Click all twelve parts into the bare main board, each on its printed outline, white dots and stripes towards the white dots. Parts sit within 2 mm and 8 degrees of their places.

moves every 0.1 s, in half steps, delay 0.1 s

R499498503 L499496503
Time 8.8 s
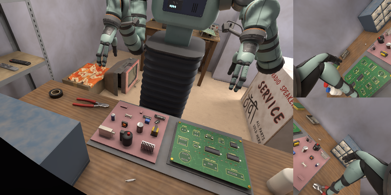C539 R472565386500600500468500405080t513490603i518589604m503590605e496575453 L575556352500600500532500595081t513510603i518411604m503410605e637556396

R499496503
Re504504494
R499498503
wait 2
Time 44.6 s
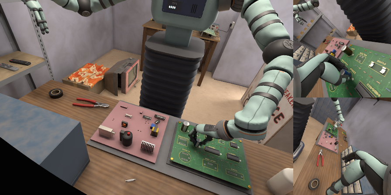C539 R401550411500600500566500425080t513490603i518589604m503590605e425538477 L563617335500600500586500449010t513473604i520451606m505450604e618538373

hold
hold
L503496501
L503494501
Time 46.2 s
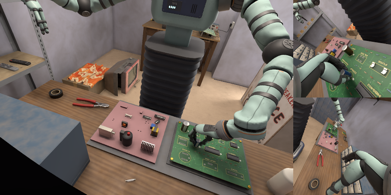C539 R401550411500600500566500425080t513490603i518589604m503590605e425538477 L563617335501600501587499451010t513474604i520451606m505450605e619537372

L503498501499500503500
hold
L502500504
L501502502
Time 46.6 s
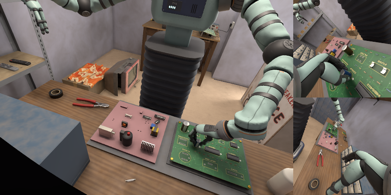C539 R401550411500600500566500425080t513490603i518589604m503590605e425538477 L563617335500600500587500451010t513473604i520451606m505450605e619538373

L503502501
hold
hold
L503504501t502483494i498510497m500507497
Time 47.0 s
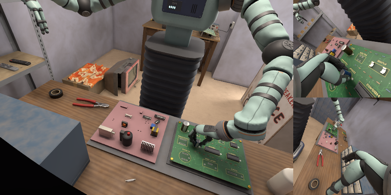C539 R401550411500600500566500425080t513490603i518589604m503590605e425538477 L563617335500600500587500451010t513473604i520451606m505450605e618538373

L501508502t503473488i497515494m499512494
L501514502t504469484i496518492m499514492
L503520501t504469484
L503524501i495516493
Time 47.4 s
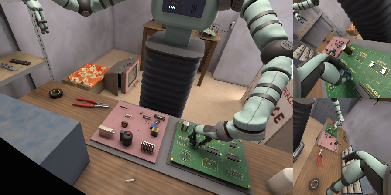C539 R401550412500600500566500425080t513490603i518589604m503590605e425538477 L563618335500600500587500451007t513472604i522453605m503451604e617539373

L502526504t504470485
L501526502
L502522499i501520491
L502512499
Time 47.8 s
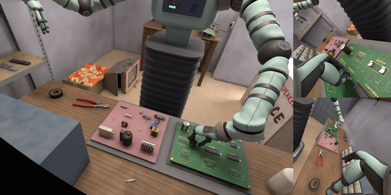C539 R401550412500600499566500425080t513490603i518589604m503590605e425538477 L563619336500600500587500451009t513473604i514450606m502452603e616540373

L503502501
L503494501
L502488504
L502484504
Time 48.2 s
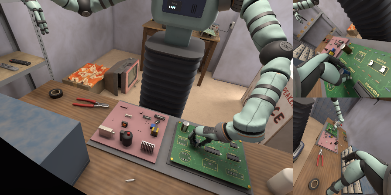C539 R401550411500600500566500425080t513490603i518589604m503590605e424538477 L563619335500600500587500451008t514472604i520449606m503453603e618539373

L502484504
hold
hold
L500490504t501484494i498511496m501506497
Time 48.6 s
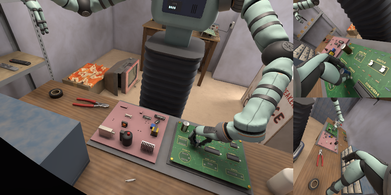C539 R401550411500600500566500425080t513490603i518589604m503590605e424538477 L563619335500600500587500451008t514471604i520449606m503452604e618539373

L500496504t501500500i500500501m500501500
Lt500501500i500499500m500499500
Lt500501500i500498500m500498500
L502494504t500501499i500498499m500497499
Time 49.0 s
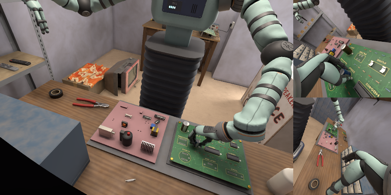C539 R401550411500600500566500425080t513490603i518589604m503590605e425538477 L563618335500600500587500451013t514475604i520448607m503451604e618539373

L504490503i500497500m500497500
L503478501t499506500i500492500m500491501
L499466503i500494499m501492501e513478489
L486462507500498500500m502495501
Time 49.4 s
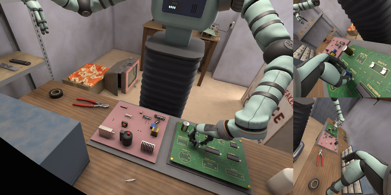C539 R401550411500600500566500425080t513490603i518589604m503590605e424538477 L563614335500600500587500451024t514479604i520441606m503443605e620536372

L469464513500496500500t499501500m502498500
L445472520500492500500
L421482530500488500500m501499500
L398492537500486500500i500501500e453496490
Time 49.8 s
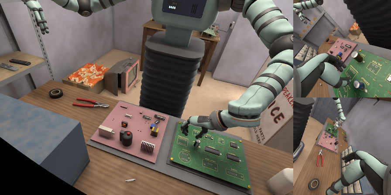C539 R401550411500600500566500425080t513490603i518589604m503590605e424538477 L551609340501600500590499456027t513480604i520440605m505441605e619533370

L388496540499486503500
L398498537499486503500
L414500534501486502500
L440504523500490500500
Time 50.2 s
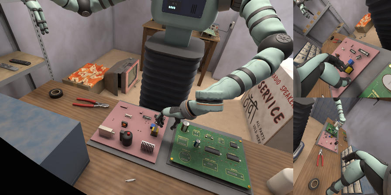C539 R401550411500600500566500425080t513490603i518589604m503590605e424538477 L528609347500600500594500466027t513480604i520441605m505441605e606534369

L467506514498494501500
L486508507
L497508504
L501504502
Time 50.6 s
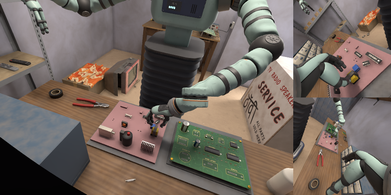C539 R401550411500600500566500425080t513490603i518589604m503590605e424538477 L523611349500600500595500469027t513480604i520441605m505441605e602535370

L503502501
hold
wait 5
Lt500505500i500495500m500495500
L503502501
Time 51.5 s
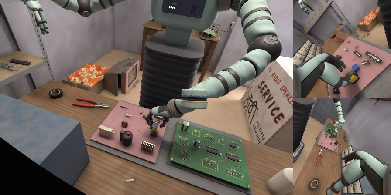C539 R401550411500600500566500425080t513490603i518589604m503590605e424538477 L523612349500600500595500469027t513480604i520441605m505441605e602536370

L503508501
L503514501
L503518501501500502500
L501522502
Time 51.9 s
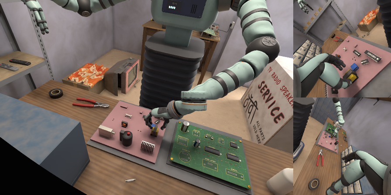C539 R401550411500600500566500425080t513490603i518589604m503590605e424538477 L523615349500600500595500469036t513485604i520436605m505436605e601539372

L503522501
L503516501
L503508501
L501504502
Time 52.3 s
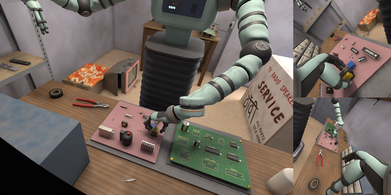C539 R401550411500600500566500425080t513490603i518589604m503590605e424538477 L523619349500600501595500469036t513485604i520436605m505436605e599542373

hold
hold
hold
Lt500495500i500505500m500505500
hold
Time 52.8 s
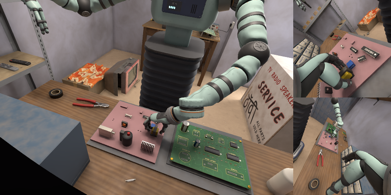C539 R401550411500600500566500425080t513490603i518589604m503590605e424538477 L523620349500600500595500469036t513485604i520436605m505436605e598542374

Li500505500m500505500
Lt500497500i500505500m500505500
Lt500497500i500505500m500505500
Li499505500m500505500
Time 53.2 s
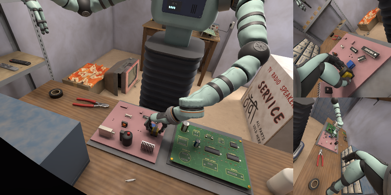C539 R401550411500600500566500425080t513490603i518589604m503590605e424538477 L523620349500600500595500469024t513480604i521443606m505443605e598542374

Lt500499500i499501500m500501500
Lt500493499i499503499m500502499
Lt501488497i499505498m500505497
Lt501487497i499506498
L503494501t501487497i499508498m500507498
L503490501
L504482503500496500500e506482490
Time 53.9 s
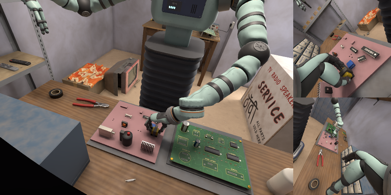C539 R401550411500600500566500425080t513490603i518589604m503590605e424538477 L523620349500600500595500469021t513478604i520444605m506444605e599541373

L507468501500492500500
L512456496500484500500
L518452496500472500500
L526454494500462500500
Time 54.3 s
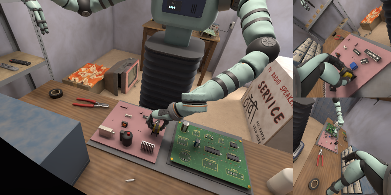C539 R401550411500600500566500425080t513490603i518589604m503590605e425538477 L525613348500600500598500478021t513479604i520445605m506445605e606533369

L531462491500452500500
L535474489500448500500
L534486492503448501500e515446486
L533492495503448501500e538498504
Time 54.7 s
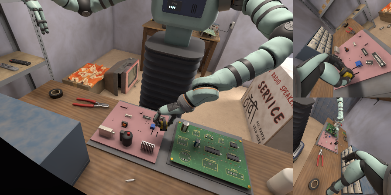C539 R401550411500600500566500425080t513490603i518589604m503590605e424538477 L530607346500600499600500509021t513479604i520445605m506445605e611522365

L534496492502446499500e556540519
L538496488500444500500e553552525
L538496486498444501500e545548527
L536498487498444501500e533542526
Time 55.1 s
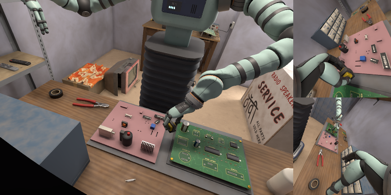C539 R401550411500600500566500425080t513490603i518589604m503590605e424538477 L539606344500600501585499552021t513479604i520445605m506445605e624529370

L537500488498444501500
L535504489500444500500
L533510490500446500500
L529518490500452500500
